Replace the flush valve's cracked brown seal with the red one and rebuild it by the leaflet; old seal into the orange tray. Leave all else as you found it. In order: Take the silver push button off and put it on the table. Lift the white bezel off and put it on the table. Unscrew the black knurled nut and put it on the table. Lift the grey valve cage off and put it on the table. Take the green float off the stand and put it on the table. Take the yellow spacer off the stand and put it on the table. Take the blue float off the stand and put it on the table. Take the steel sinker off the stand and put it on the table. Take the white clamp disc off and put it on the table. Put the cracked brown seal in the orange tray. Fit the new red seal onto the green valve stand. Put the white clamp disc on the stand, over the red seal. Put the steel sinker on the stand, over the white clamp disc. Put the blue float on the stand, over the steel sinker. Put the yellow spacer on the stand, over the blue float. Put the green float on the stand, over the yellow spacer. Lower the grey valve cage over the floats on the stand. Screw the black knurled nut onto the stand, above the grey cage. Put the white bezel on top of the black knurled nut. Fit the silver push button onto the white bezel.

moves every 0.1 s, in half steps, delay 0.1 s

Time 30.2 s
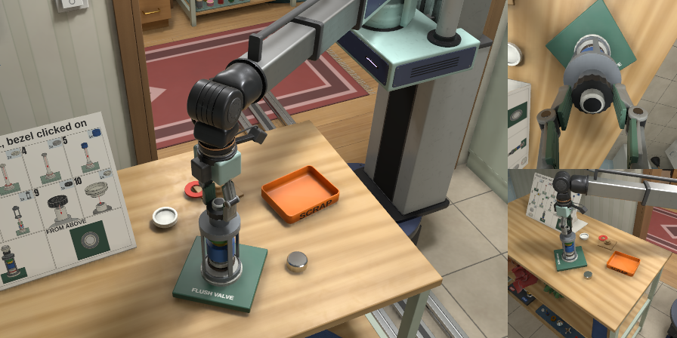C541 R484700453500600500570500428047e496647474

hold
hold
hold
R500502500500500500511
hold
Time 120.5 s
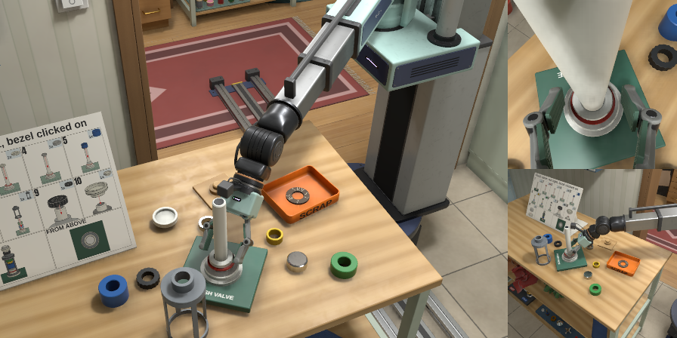C541 R484734453465567434412500547066e516693512

R519500535
R530500560
R534500581
R520502598
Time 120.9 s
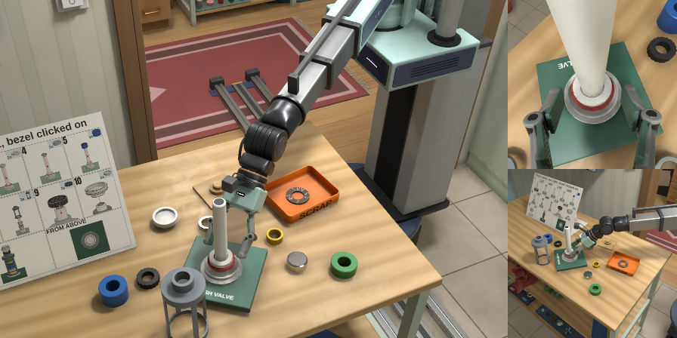C541 R487734458465567434412500547066e519693517

R498502608500498500500
R476504610500496500500
R462506609500494500500
R458506602
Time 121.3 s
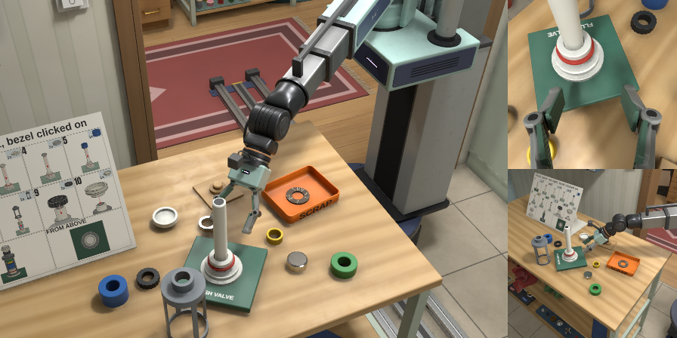C541 R488734476465567434412500547066e520693535

R459506593502496500500
R467504575502496500500
R476504555
R486502533
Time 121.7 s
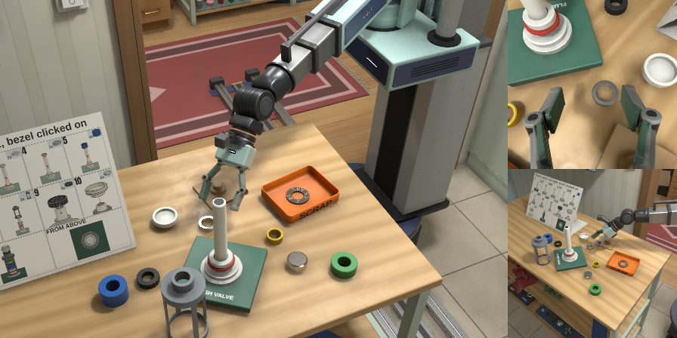C541 R481735493468567433410500544066e514693550

hold
hold
hold
hold
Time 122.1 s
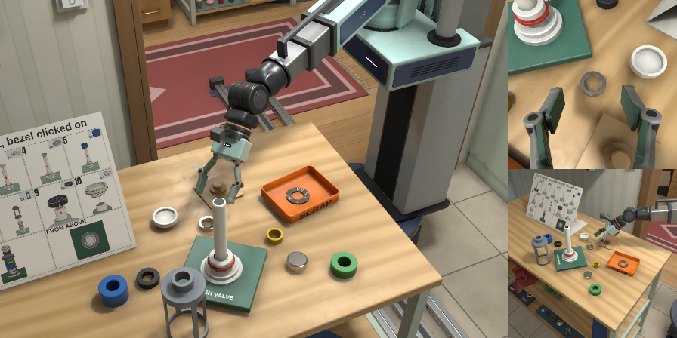C541 R479736497468567433410500543066e513693554

R496512489
R490524478
R484540466
R480548461
R484548466
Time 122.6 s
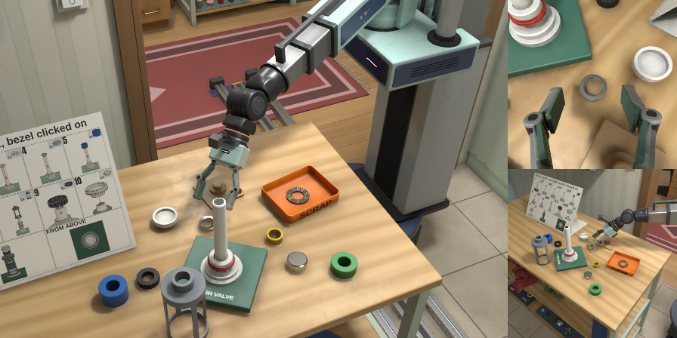C541 R478739494468567433410500543066e511696551

R487540476
R494526489
R497514496
hold
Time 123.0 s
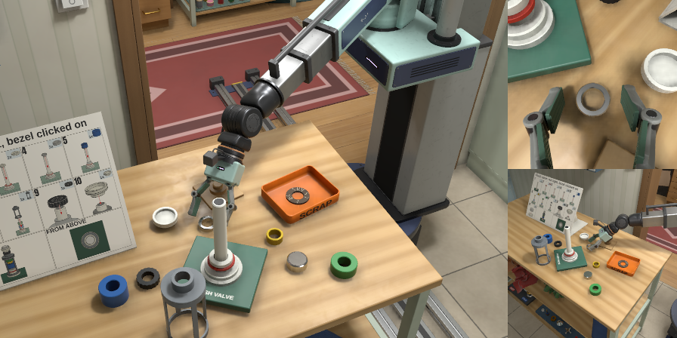C541 R475746489468567433410500543066e509702546

hold
R500500500500500500466
hold
hold
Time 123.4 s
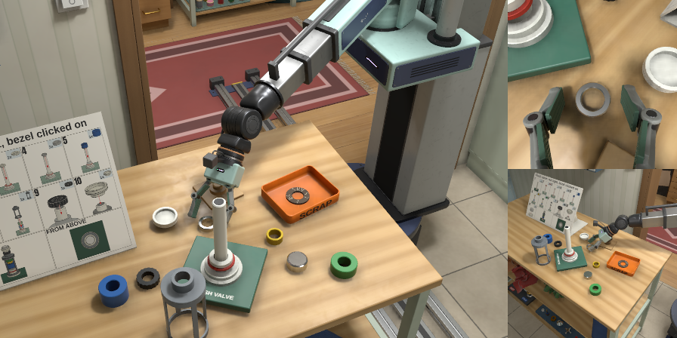C541 R475747489468567433410500543065e509703546

hold
hold
hold
R500496500
R500480500
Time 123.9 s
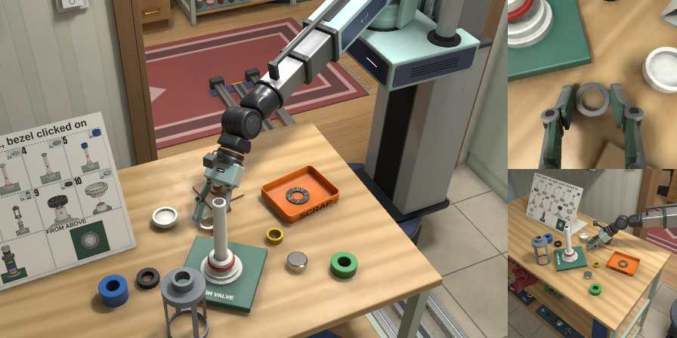C541 R475747489468567433410500543041e509703546

R500456500
R501428496
R502404487
R505388481500502500500
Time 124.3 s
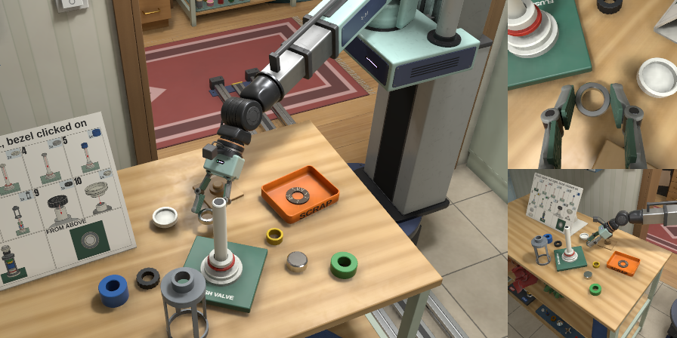C541 R475738488468567433410500544041e509698546

R506378477
R506376477
R505376475498502500500
R507378470
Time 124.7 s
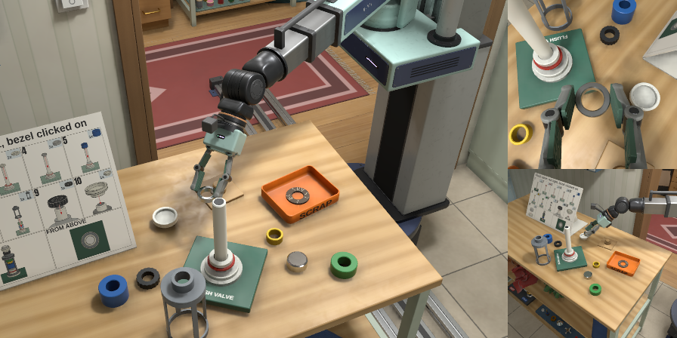C541 R476718485467567434410500544041e510681543

R507380464498504502500
R512384453
R515392440
R520410421500502500500
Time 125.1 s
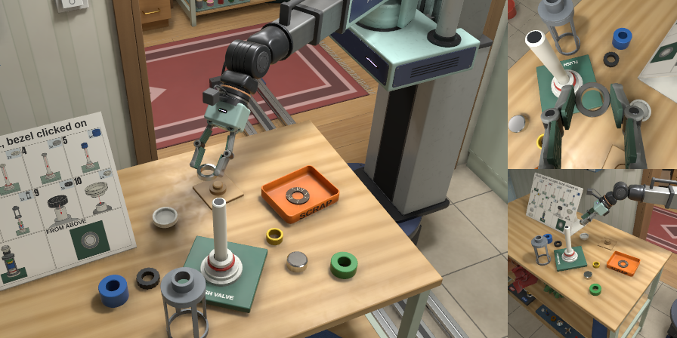C541 R478697478466567434411500546041e511663537

R523434406
R527466395500502500500
R526496399
R520520423498502500500
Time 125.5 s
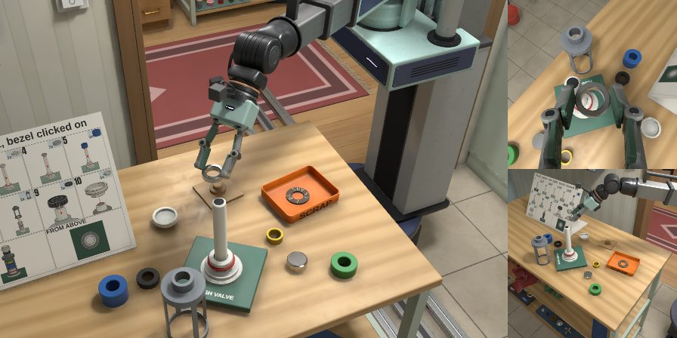C541 R481687464465567435412500547041e514652523

R513530451
R506524478
R504514491
hold
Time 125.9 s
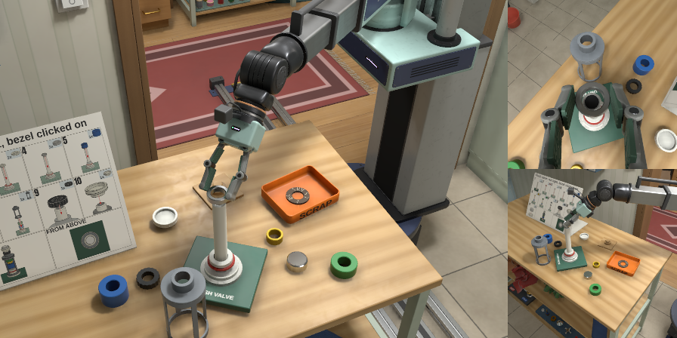C541 R484690454464567435412500548041e516655513

hold
hold
R500506500
R500512500
R500522500
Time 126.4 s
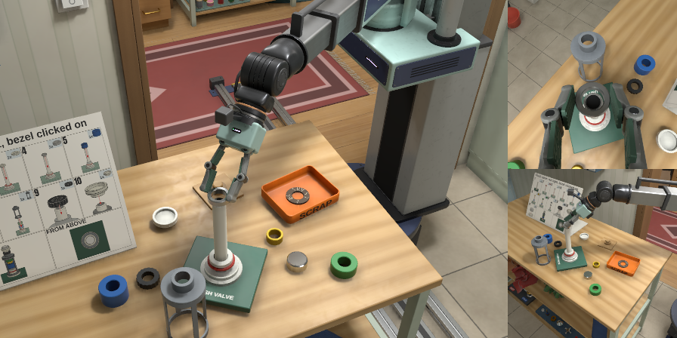C541 R484691453464567434412500548041e516656512

R500528502
R500538502
R500550500
R500568500
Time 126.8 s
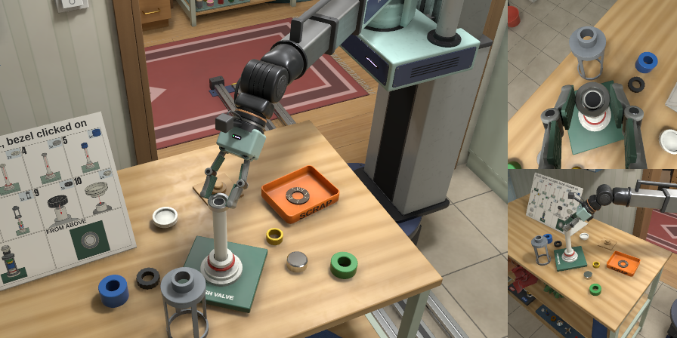C541 R484695453464567434412500548041e516660513

R500584500
R500598500
R500602500
R500600500
